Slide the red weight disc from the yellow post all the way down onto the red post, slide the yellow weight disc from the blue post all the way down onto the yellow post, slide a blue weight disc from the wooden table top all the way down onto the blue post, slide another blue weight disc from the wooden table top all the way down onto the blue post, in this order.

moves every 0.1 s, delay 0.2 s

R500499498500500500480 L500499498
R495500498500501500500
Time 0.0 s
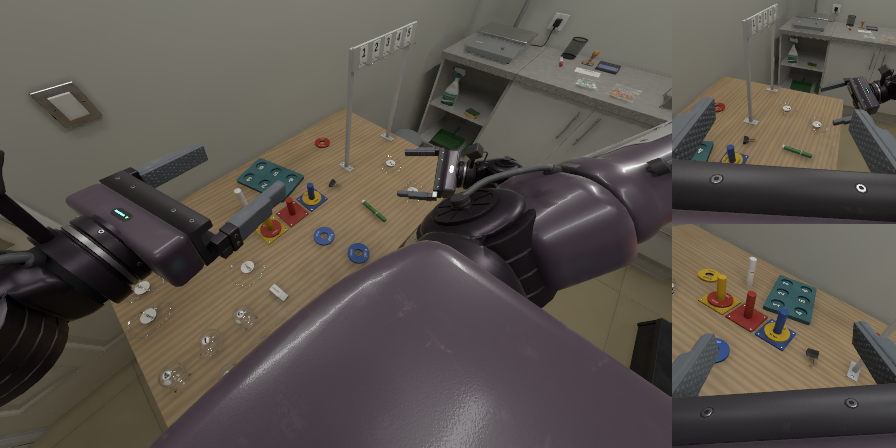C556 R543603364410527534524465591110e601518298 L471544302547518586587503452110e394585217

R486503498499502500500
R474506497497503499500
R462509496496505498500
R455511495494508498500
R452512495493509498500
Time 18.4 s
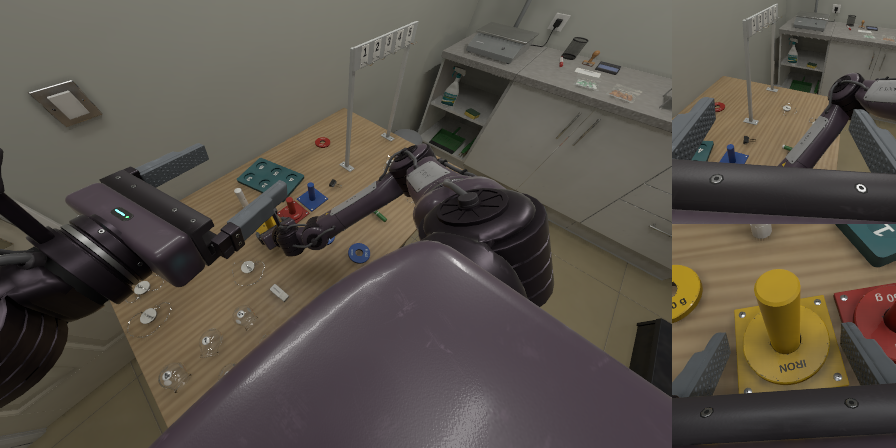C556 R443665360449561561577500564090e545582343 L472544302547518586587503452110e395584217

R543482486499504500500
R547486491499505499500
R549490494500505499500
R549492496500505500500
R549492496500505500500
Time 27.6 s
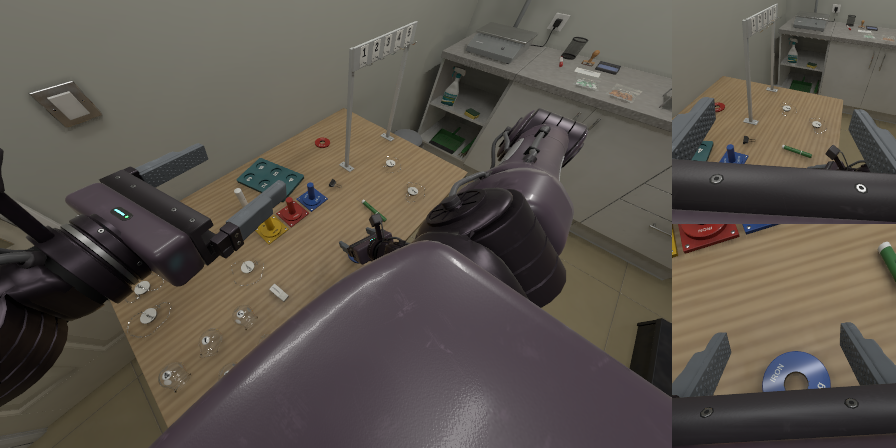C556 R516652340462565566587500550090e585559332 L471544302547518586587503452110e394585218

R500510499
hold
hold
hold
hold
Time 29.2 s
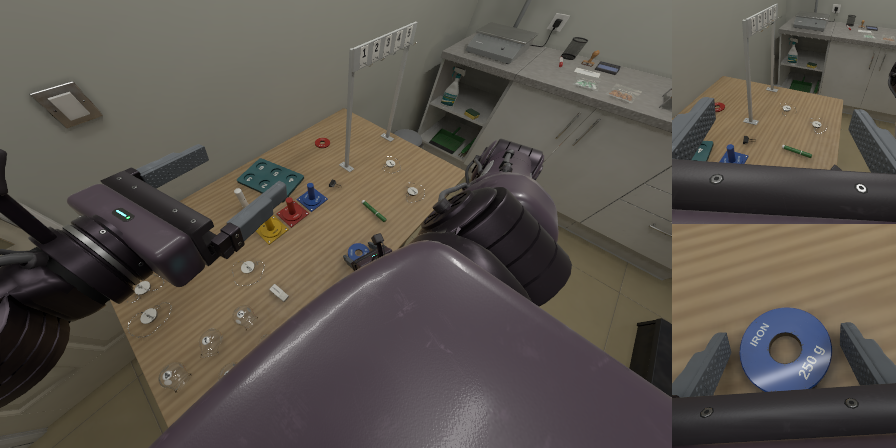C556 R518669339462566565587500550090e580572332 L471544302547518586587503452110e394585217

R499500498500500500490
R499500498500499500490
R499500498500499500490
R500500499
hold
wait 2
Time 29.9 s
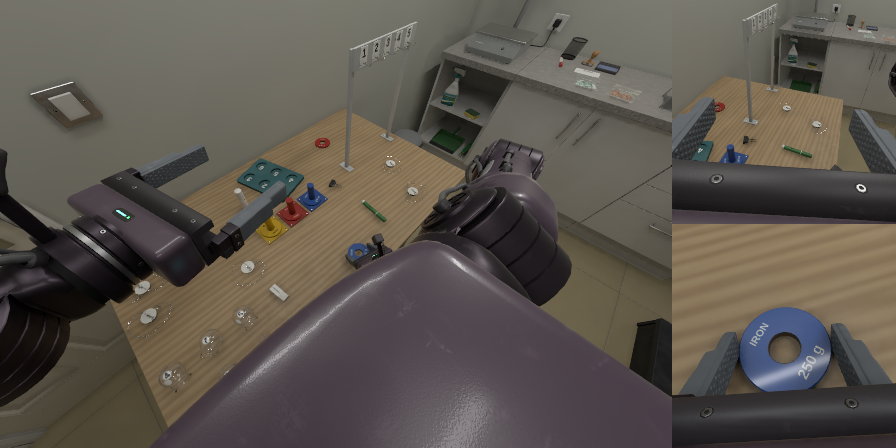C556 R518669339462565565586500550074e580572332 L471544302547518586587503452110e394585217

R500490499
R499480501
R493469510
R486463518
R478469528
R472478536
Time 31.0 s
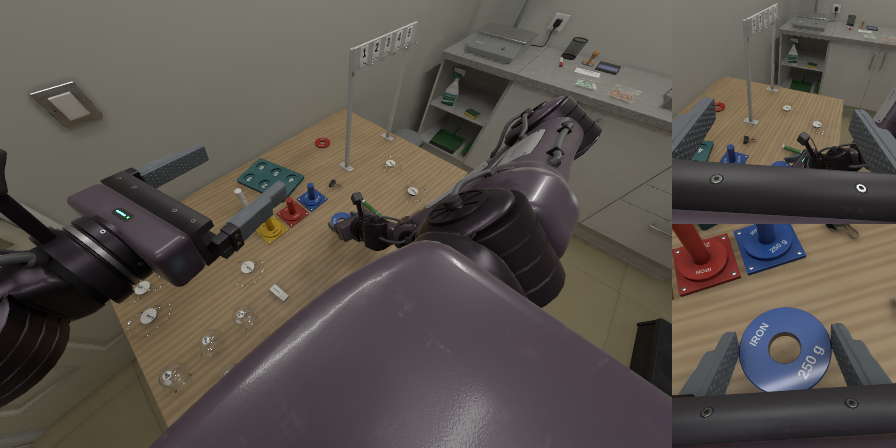C556 R502650361462566565586500550074e586553332 L471544302547518586587503452110e394585217

R471486539
R470491540
R471496539
R475500533e476513514
R480502525e478510512
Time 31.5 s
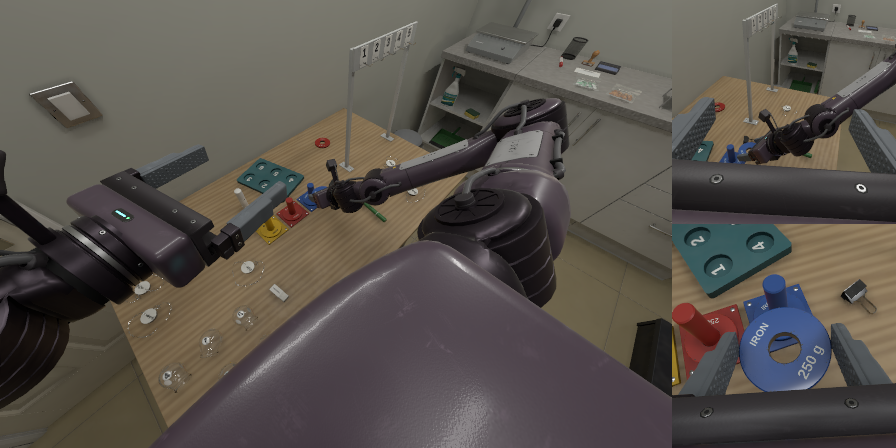C556 R487644382462565565586500550074e580557336 L471544302547518586587503452110e394585217

R487501515
R494500506500500500500
R498498501
R500498500
hold
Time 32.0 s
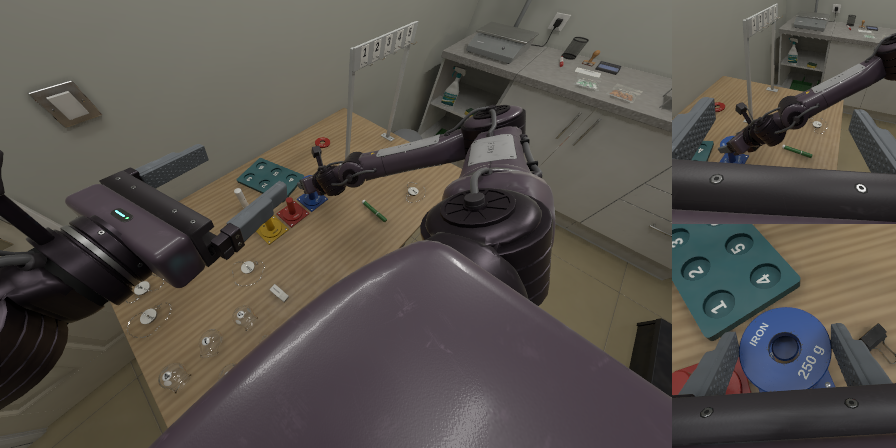C557 R476645397462566565586500550074e572561341 L472544302547518586587503452110e395585217

hold
R499502499
R498505500
R499505500
R500505499
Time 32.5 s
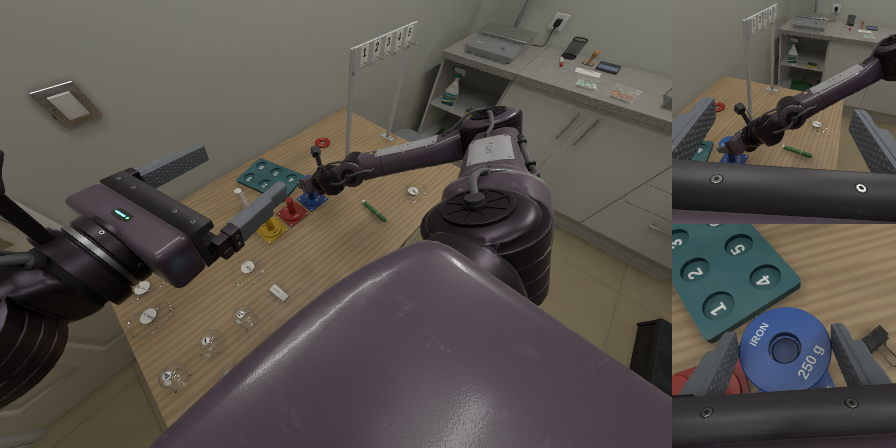C556 R476646398462566565586500550074e571562341 L472544302547518586587503452110e394585217

R500505498
R500506498
R500511498
R500515498
R500519498
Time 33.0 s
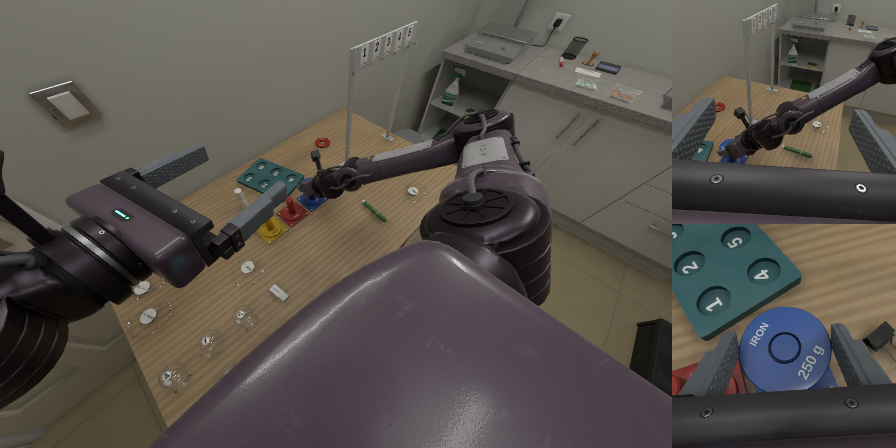C556 R475650398462566565586500550074e569564342 L472544302547518586587503452110e394585217

R501521498
R501520498
R500517498
R500512498
R500508498500500500515
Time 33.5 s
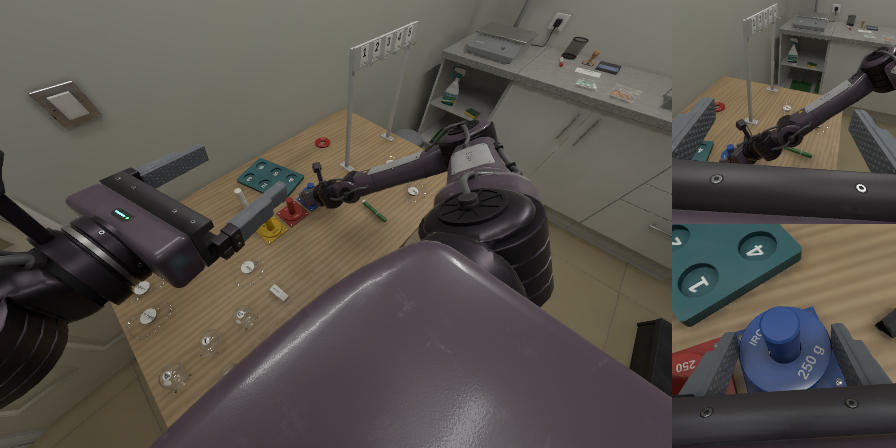C556 R475662398462566565586500550074e565569342 L472544302547518586587503452110e394585217

R500504499
R501501498
R501499498
hold
hold
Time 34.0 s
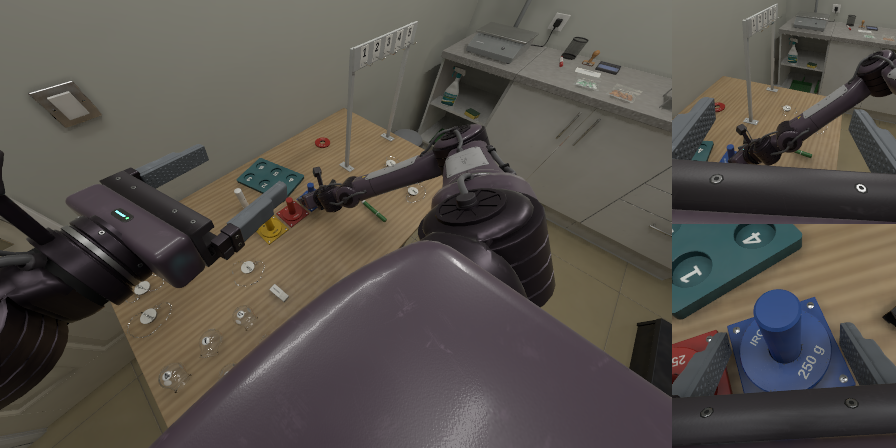C556 R475666398462566565586500550089e563571342 L472544302547518586587503452110e394585217

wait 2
R501492496
R503483493
R506472489
R509465484
R511461480
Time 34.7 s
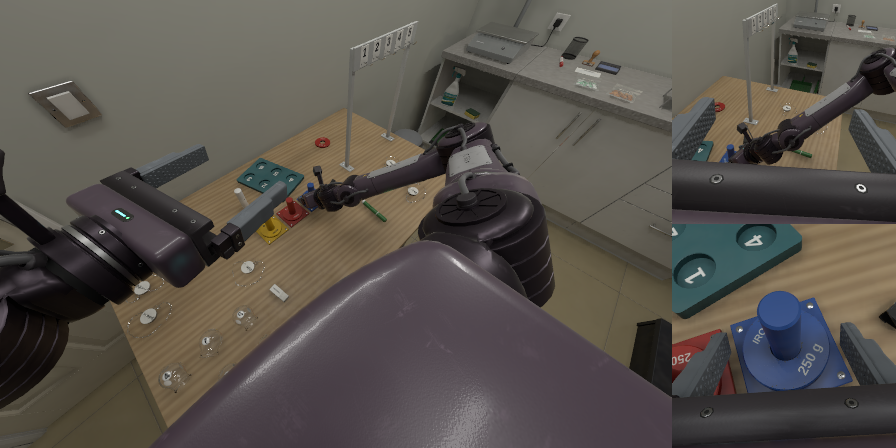C556 R476662397462566565586500550089e566569342 L472544302547518586587503452110e395585217

R513462476
R514465476
R512469478
R509477482
R506485488
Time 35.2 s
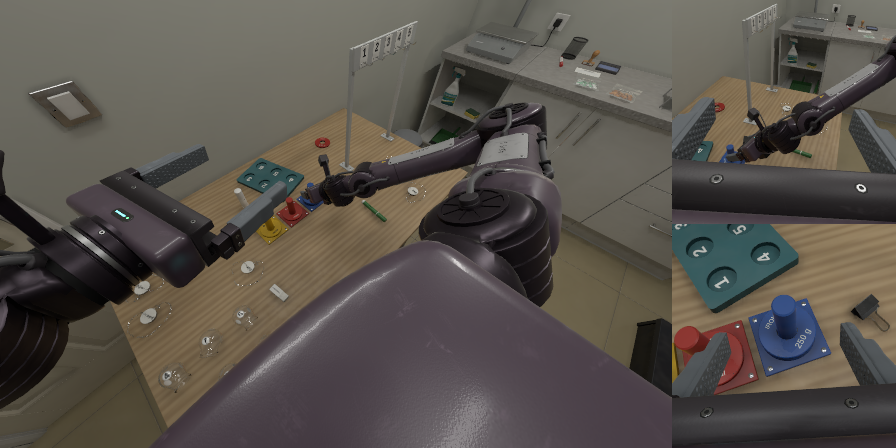C556 R482643386462566565586500550089e579558337 L472544302547518586587503452110e394585217

R503492494
hold
hold
hold
hold
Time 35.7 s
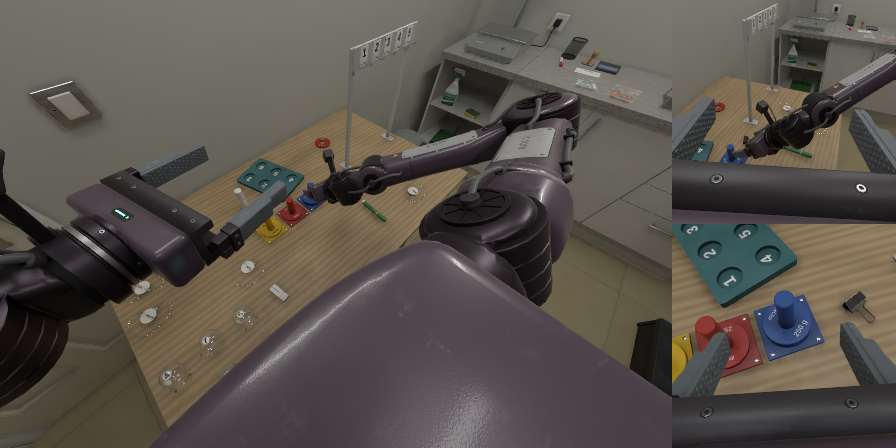C556 R485636381462566565586500550089e583553335 L471544302547518586587503452110e394585217

hold
hold
hold
hold
hold
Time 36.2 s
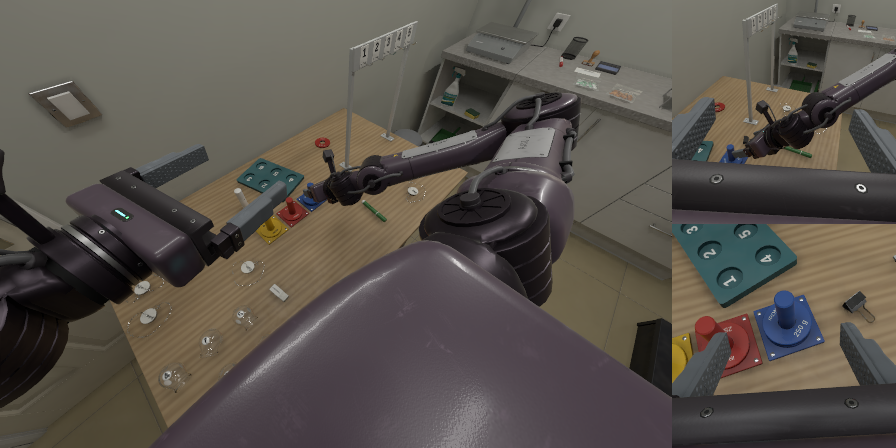C556 R485636381462566565586500550089e583553335 L472544302547518586587503452110e394585217

hold
hold
hold
hold
hold
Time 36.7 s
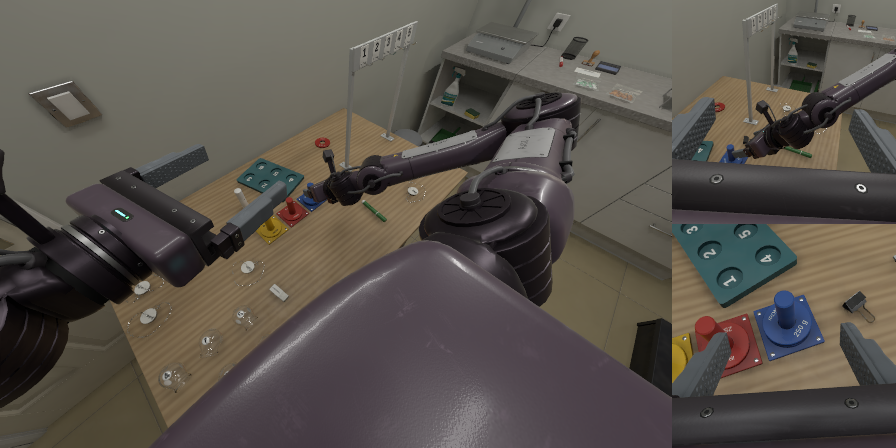C556 R485636381462566565586500550089e583553335 L472544302547518586587503452110e394585217

done
